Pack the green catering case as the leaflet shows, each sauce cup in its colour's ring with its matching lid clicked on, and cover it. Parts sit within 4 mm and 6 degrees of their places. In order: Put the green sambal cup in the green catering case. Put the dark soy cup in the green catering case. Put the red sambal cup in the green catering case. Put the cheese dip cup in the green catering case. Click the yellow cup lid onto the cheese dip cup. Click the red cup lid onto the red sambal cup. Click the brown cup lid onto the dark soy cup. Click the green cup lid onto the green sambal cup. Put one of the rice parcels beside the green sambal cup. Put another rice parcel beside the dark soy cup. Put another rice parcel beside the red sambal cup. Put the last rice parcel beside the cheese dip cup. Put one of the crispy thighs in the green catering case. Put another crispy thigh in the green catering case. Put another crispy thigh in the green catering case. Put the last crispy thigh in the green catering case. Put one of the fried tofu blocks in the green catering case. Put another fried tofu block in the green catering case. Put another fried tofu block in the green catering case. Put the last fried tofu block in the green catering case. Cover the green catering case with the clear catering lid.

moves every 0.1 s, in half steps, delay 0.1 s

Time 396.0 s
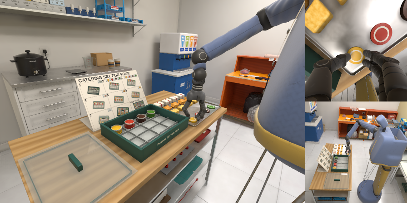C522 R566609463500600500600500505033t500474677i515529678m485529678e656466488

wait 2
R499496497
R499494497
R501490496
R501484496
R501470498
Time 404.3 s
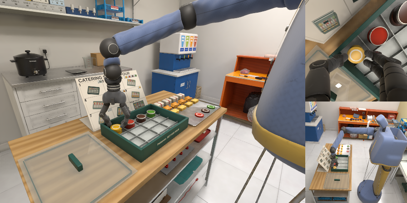C522 R457599420500600500600500507044t500466677i515533678m485533678e545470466

R526452510500502500500t500504499i500497499m500497499
R554456523500504500500t500502500i500498500m500498500
R577472534498506499500t500506499i500496499m500496499e570478545
R592490541499506497500t500499500i500501500m500501500
R595498544501506498500i500501501m500501501
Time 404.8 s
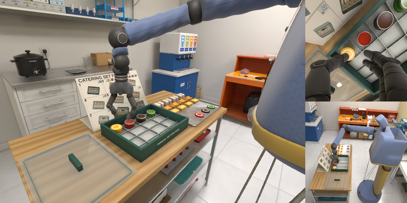C522 R470589426499600500600501504038t500470676i515530677m485530677e561462477

R591500543500506500500i500501501m500501501
R591500543500506500500
R593500543499506497500
R593502543499506497500e594498529
R595502544501506498500e596494528
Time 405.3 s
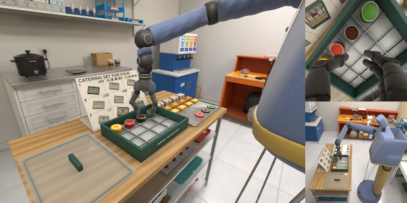C522 R496590439499600500600501498041t500467676i515531678m485531678e588462487

R595502544501506498500e601492525
R594502542501506498500
R593498543500506500500
R596502542500506500500
R595500544501506498500
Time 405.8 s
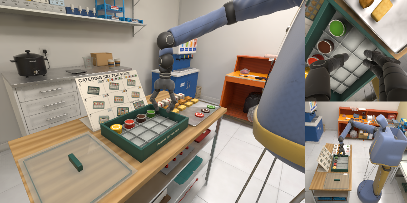C522 R520591451499600500600501493041t500467676i515531678m485531678e611461491

R594500542499506497500e602496500
R594502542500506500500e606492497
R591502543500506500500
R595500544501506498500
R593496545501506498500
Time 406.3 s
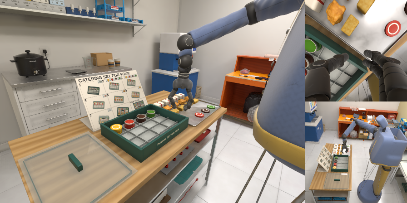C522 R549592465499600500599501486041t500467676i515531678m485531678e647459491

R596502542501506498500e601496479
R592502541500506500500e600494474
R584500539500506500500e590496473
R575500534501506498500
R557498526
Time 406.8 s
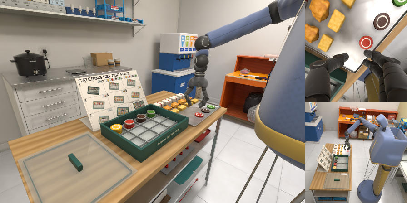C522 R575592477500600500598500481041t500467676i515531678m485531678e673458484

R540498519500502500500
R520498508
hold
hold
hold
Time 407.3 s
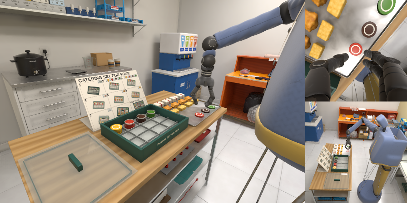C522 R582593481500600499598500479041t500467676i515531678m485531678e679458481

hold
R501512496
R501528496
R501540498
R501548498
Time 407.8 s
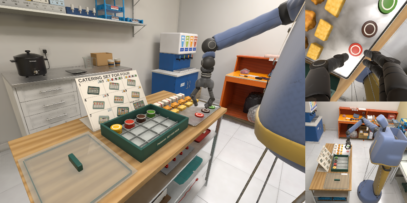C522 R582597481500600499598500479041t500467676i515531678m485531678e677460482

R501548496e482516505
R499540497502500501500
R499528496
R501518496
hold
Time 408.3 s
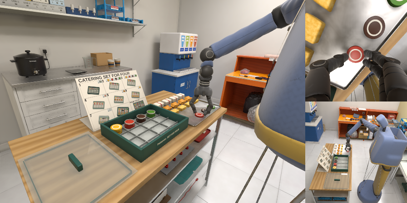C522 R582609481500600500598500479041t500467676i515531678m485531678e673464483

hold
Rt500500501
Rt500503501i500495500m500496500
Rt500504501m500495500
Rt500505500i500494500m500495500
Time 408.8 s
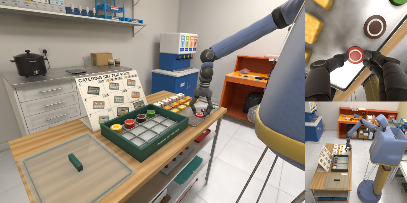C522 R582609481500600500598500479040t500468677i515530678m485530678e674464483

Rt500506500i500499500m500495500
Rt500507500m500499500
hold
Rt500506499m500500499
Rt500508497i500493498m500492498
Rt500515494i500487496m500486496
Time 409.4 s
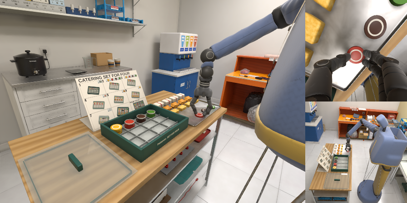C522 R582609481500600500598500479033t500473677i515529679m485529679e674464483

Rt500521491i500482494m500481494
Rt500521492
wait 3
R501496496
R501490496
R501484498
R499470497
R497452495
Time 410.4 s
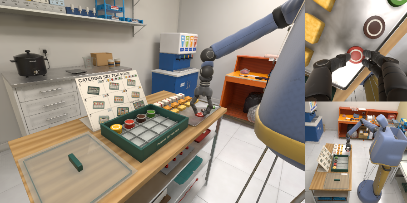C522 R582607481500600500598500479033t500473677i515528679m485528679e675463483

R494434494
R480422490e504470501
R450434478
R422454468
R405476460
